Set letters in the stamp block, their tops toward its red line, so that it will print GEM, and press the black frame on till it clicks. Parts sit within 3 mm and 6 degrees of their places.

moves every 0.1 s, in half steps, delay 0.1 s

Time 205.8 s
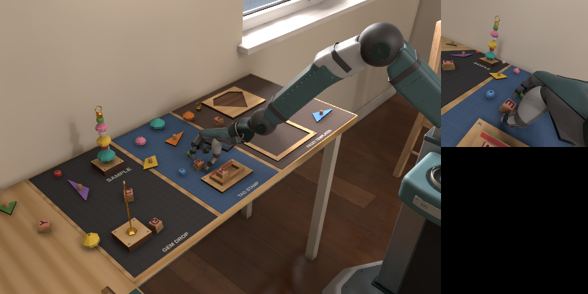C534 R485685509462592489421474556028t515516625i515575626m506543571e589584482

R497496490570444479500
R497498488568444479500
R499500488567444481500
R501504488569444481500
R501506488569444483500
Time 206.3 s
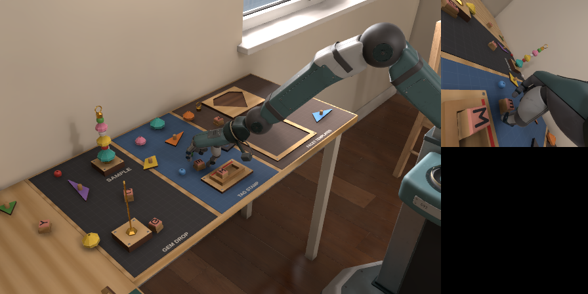C534 R485685508474592528404473499026t515518625i515576626m506543574e589583480

R501506488567446483500
R503504492559454484500
R502504494547462487500
R502502496528478494500
hold
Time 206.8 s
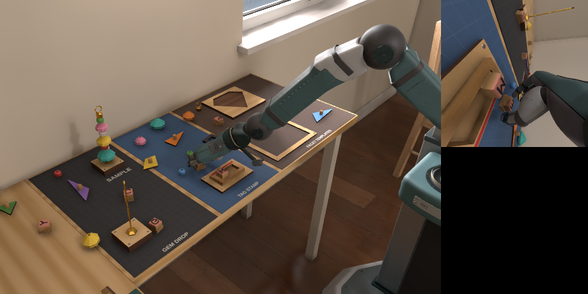C534 R485685507466572560413499452026t515518625i515576626m506543574e588583477

R500500500
hold
Rt500506500i500494500
hold
Ri500494500
Rt500505500i500494500
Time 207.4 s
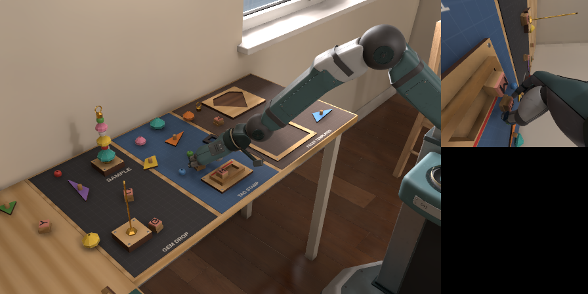C534 R485685507466572560413499451020t515522625i515572626m506543574e588584477

Rt500504500i500494500
Rt500505500i500493500
Rt500505500i500493500
Rt499505500i500493500
Rt500503499i500495499
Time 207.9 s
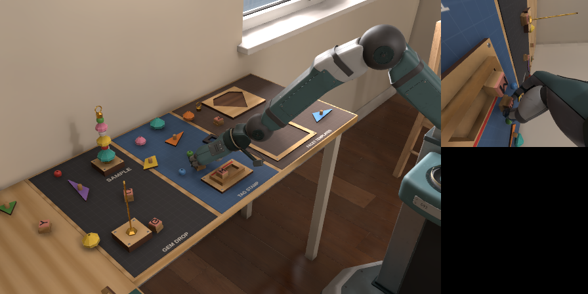C534 R485685507466572560413499451011t515528625i515564626m506543574e588583477

Rt500504499i501495498m500500497
R500500500498502498500
R498498506487510491500m500500497
R497498512471522486500m500500497
R495498514455538481500
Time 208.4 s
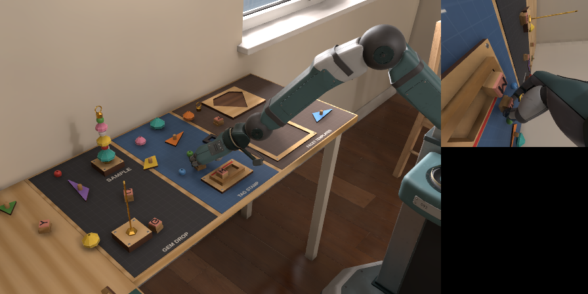C534 R485685508471577557410500455011t515527625i516563626m506544571e588584478

R493496510445550480500
R493496508443558486500
R496498506444562492500
R498498506446566500500
R500500506449568507500
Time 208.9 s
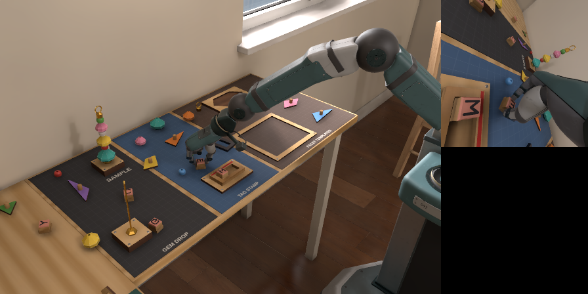C534 R485685509499597524400500496011t515527625i516563626m507544569e586587481

R502502506451568513500
R502502506453568517500
R504502506454568525500t502505499i500497499m500500499
R506504504456564529500
R508504503462554531500
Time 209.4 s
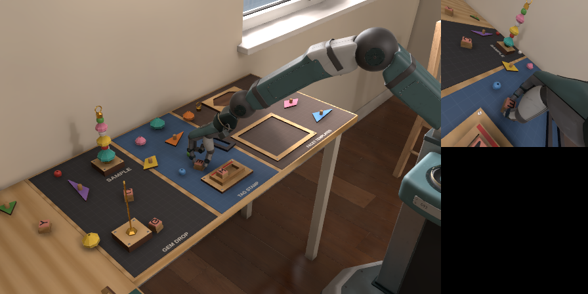C534 R484685508488598482416500555011t515527625i516563626m507544569e587586483

R508504503470542530500
R506502502483524519500
R502502502493510508500
hold
hold
